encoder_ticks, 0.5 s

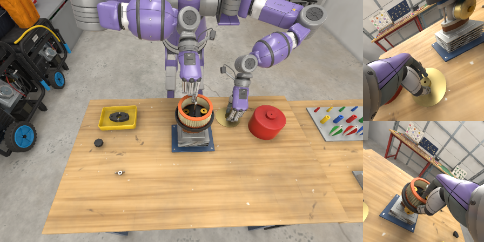R joints 137 27 -96 120 54 -87 96, 519 -2 199, 18 1 -98, 98 1 18, 13, tips 15 27 125, 15 67 126, 6 43 73, -10 40 65. L joints 119 63 -112 130 33 -57 90, 472 173 19, 1 -14 -99, -100 -1 -1, 26, tips 15 -21 125, 24 -64 125, 7 -61 125, -10 -40 66. Torso joints 342. Base. Camera 939 -57 631, -59 2 -81, 3 100 1
3609,2352,951,3416,2665,1061,3140,13,15,27,125,15,67,126,6,43,73,-10,40,65,3398,2769,779,3524,2423,1395,3072,26,15,-21,125,24,-64,125,7,-61,125,-10,-40,66,342,0,0,2048

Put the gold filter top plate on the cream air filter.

3620,2353,964,3412,2683,1056,3129,12,15,27,125,15,66,126,6,44,73,-10,40,66,3398,2768,778,3522,2427,1395,3069,6,17,-42,120,23,-55,122,6,-53,122,-10,-40,63,342,0,0,2048
